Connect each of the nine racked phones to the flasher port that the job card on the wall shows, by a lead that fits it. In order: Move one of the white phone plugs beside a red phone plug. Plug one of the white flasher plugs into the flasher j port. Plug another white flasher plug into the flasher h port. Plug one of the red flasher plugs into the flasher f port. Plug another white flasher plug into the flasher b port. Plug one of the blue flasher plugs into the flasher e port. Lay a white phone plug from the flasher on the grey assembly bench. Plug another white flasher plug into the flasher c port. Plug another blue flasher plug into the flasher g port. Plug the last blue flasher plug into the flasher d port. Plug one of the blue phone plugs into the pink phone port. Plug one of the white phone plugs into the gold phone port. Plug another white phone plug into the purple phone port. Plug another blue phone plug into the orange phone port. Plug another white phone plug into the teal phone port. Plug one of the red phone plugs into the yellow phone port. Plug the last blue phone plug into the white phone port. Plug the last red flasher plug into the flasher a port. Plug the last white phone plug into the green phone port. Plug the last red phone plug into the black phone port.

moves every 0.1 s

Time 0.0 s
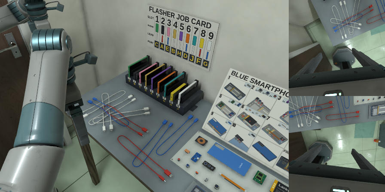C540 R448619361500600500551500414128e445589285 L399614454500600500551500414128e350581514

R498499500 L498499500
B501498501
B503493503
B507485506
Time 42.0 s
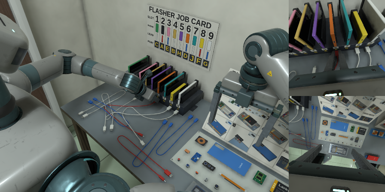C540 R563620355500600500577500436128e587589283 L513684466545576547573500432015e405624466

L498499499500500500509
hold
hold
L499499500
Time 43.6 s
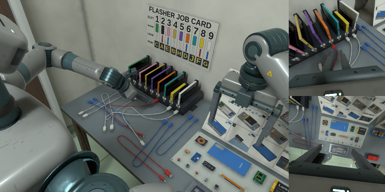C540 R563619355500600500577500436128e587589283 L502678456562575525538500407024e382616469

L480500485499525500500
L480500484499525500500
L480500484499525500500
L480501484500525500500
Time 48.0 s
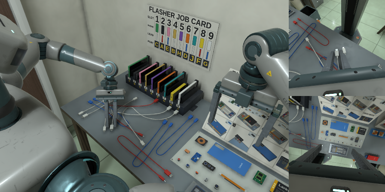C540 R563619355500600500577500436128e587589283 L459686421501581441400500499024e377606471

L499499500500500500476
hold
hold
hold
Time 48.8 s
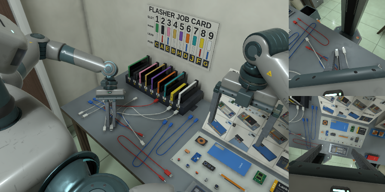C540 R563619355500600500577500436128e587589283 L459686421501581441400500498015e377606471

L515485502500484499500
L523487504499480499500
L530489505499477499500e500496500
L533490505499476499500e502496500
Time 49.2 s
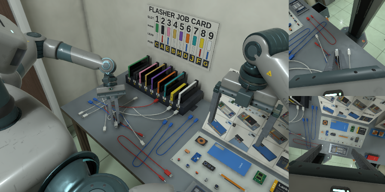C540 R563619355500600500577500436128e587589283 L464682422512580442402501481015e374605470

L533490505499476499500e501493501
L533490505499476499500
L532490505499476499500
L533490506499476499500
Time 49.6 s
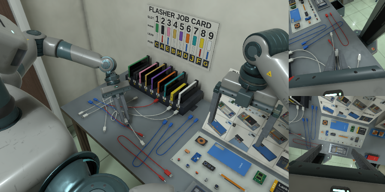C540 R563619355500600500577500436128e587589283 L477678424530580448413501451015e375602471

L531491506499475499500
L529491508499476499500
L524491513499476499500
L519492518499476499500
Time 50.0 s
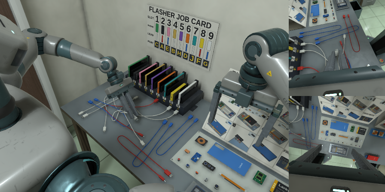C540 R563619355500600500577500436128e587589283 L486676427542579456428500431015e376600471

L513493524500476499500e494488500
L508493528500476499500
L505493531500476499500
L504495532500475499500
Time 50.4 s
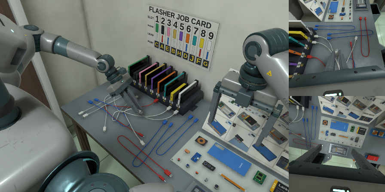C540 R563619355500600500577500436128e587589283 L491673436555578471453500412015e373597471

L504494533500475498500
L504494533500476498500
L503494533500476499500
L503495533500476499500
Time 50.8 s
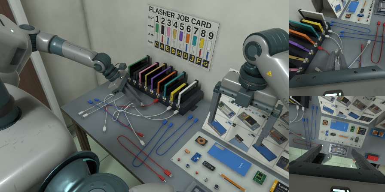C540 R563619355500600500577500436128e587589283 L492672446562577485476501403015e370596470

L503495533500475499500
L502495532500475499500
L499495531500476499500
L495497530500476499500
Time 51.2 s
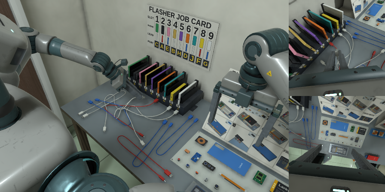C540 R563619355500600500577500436128e587589283 L493671459564577505508500400015e369599470

L489498529501476498500e494507499
L484500527501475498500e495510498
L481501527501476499500
L479502526500476499500
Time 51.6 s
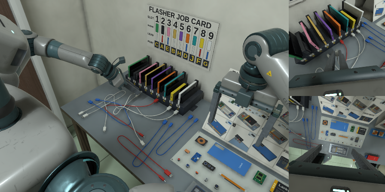C540 R563619355500600500577500436128e587589283 L490671467561576521532500405015e366602469

L478502526501476499500
L478503526501476499500
L479503526501476499500
L480505528501478499500
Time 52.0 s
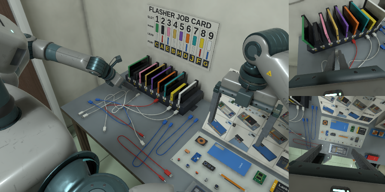C540 R563619355500600500577500436128e587589283 L482672477553575540560500420015e364606469

L483512531501483499500e500508499
L487519534500489500500e500507499
L493525531500494500500e500509499
L498525525e504511499
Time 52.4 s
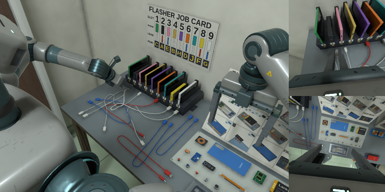C540 R563619355500600500577500436128e587589283 L477678488546575548572500431015e364608468

L502520515e506509500
L503513508
L502507503
L501502501
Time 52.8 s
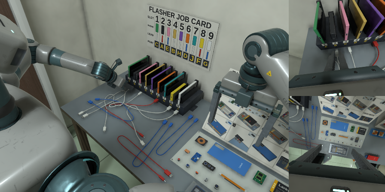C540 R563619355500600500577500436128e587589283 L478683493546575548573500431015e365611468

hold
L499500500
hold
hold
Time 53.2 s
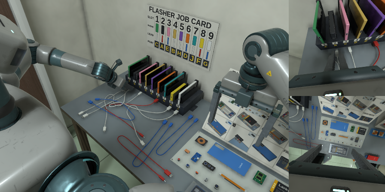C540 R563619355500600500577500436128e587589283 L478684493546575548573500431015e365611468

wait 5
L501499501500500501500
L502498502499500501500
L504498504498500502500
L505498506498500502500
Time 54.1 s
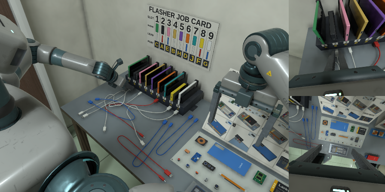C540 R563619355500600500577500436128e587589283 L479684494545576548573500431015e366611468

L506498507
L507499508499500501500
L508499508
L508499508
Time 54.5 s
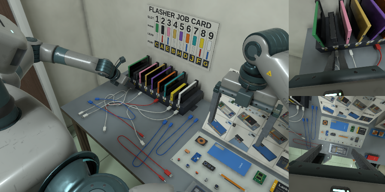C540 R563619355500600500577500436128e587589283 L481684496543578546573500431015e369610469

L507499508
L507499508
hold
hold
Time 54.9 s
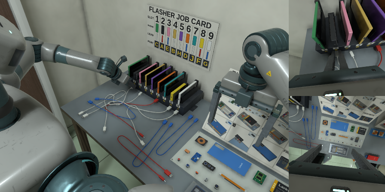C540 R563619355500600500577500436128e587589283 L482684497543578545573500431015e371610469

L503499503
L501499501
L499499499
L498499498
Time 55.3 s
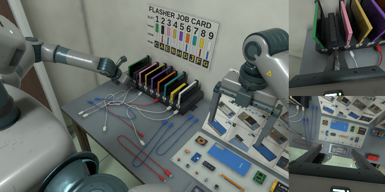C540 R563619355500600500577500436128e587589283 L482684497543578546573500431015e370610469

L498499497
hold
hold
L498499498500500500500
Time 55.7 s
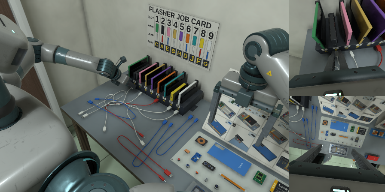C540 R563619355500600500577500436128e587589283 L482684497544577547573500431015e370610469

hold
hold
L498499498500500500514
L498499498500500500509
hold
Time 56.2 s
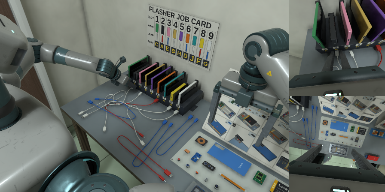C540 R563619355500600500577500436128e587589283 L481684497544577547573500431024e369610469

L499499499
L498496498
L496489495501499499500
L491483492501496499500
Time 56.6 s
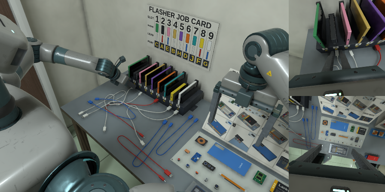C540 R563619355500600500577500436128e587589283 L480682496544576547573501432024e369610469

L485481489501492498500e494492500
L480484487499487499500e498495500
L476491486497482500500e503499500
L474497486496479502500e507503501
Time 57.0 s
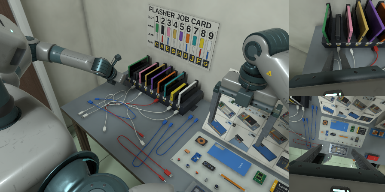C540 R563619355500600500577500436128e587589283 L474677491536577553583499444024e367608469

L473500486495477502500e511504501
L473501486495477502500e510502502
L473501486495477502500
L472501486495477502500
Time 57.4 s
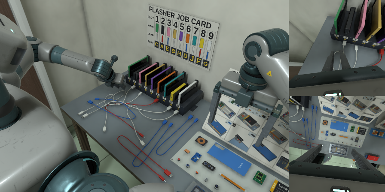C540 R563619355500600500577500436128e587589283 L465678487520581556595498468024e369609469

L472501486495477502500
L472501486494477502500
L472502486494477502500
L473501486495477502500
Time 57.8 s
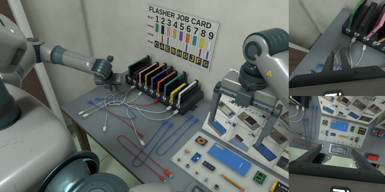C540 R563619355500600500577500436128e587589283 L456679482504585553600498495024e371611469

L473501486495477501500
L473501487495477500500e502502500
L472502487495477499500e498500500
L471502487495477499500e495502499
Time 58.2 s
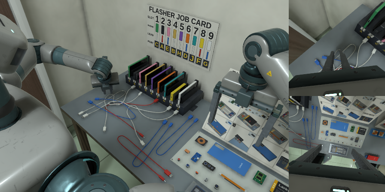C540 R563619355500600500577500436128e587589283 L447679478491588547598498522024e372612469

L472502486495477498500e493505498
L472501486494477498500e489503498
L472501486494477498500
L472501486495477498500
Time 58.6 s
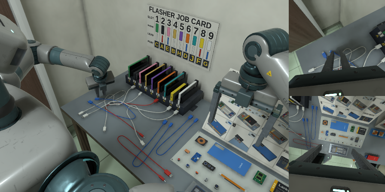C540 R563619355500600500577500436128e587589283 L437680473481591538588498547024e368613468

L472501486495477498500
L473502486495478498500
L474501487495478498500
L478501489496481498500
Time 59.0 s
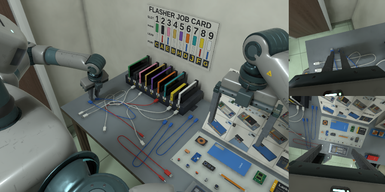C540 R563619355500600500577500436128e587589283 L429681469475593527573499569024e362613467

L483500492497486499500
L489500495498491499500
hold
L498499498
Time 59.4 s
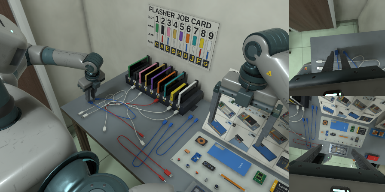C540 R563619355500600500577500436128e587589283 L425681467474594522565500576024e359614466

hold
L499499499
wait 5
L499504498
L499509497
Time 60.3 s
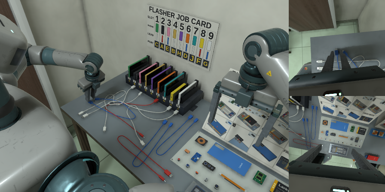C540 R563619355500600500577500436128e587589283 L425682467474594522565500576024e359614466

L499514497
L499516498
L499513499
L499509499
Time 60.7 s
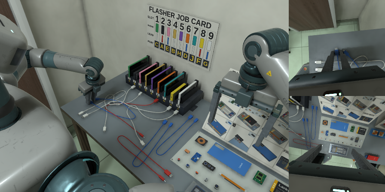C540 R563619355500600500577500436128e587589283 L425687467474594522565500576024e359616466

L500505499
L500502499
hold
L500501499500500500476
